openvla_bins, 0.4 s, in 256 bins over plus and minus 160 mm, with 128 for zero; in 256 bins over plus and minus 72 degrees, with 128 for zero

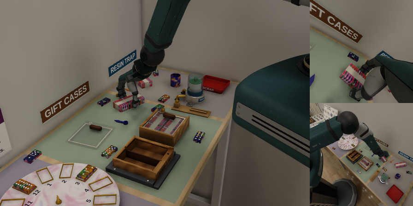R -95 -9 1176, -1 87 48, -64 -38 67, 55, tips 16 11 124, 21 82 125, 4 82 125. Base. Camera 599, 0 -87 -50

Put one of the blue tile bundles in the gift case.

128 128 128 128 128 128 111 128 133 128 128 123 128 128 122 128 128 128 128
